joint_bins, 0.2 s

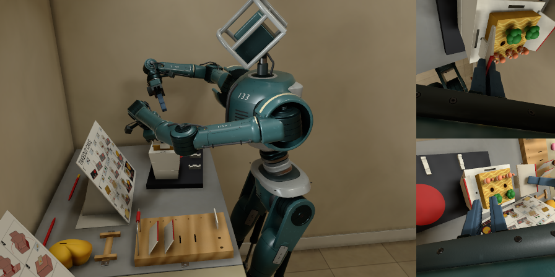R joints 121 96 -111 96 -53 106 20, 309 -433 289, -13 61 -78, 24 78 57, 14. L joints 81 -13 -82 60 -67 78 47, 356 -229 225, -47 -43 -77, -25 -78 58, 3. Torso joints 437. Base. Camera 590 1243 836, -26 -89 -38, -96 29 -2

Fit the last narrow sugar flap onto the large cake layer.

128 128 128 128 128 128 128 32 124 129 126 128 125 123 127 15 128 128 128 128
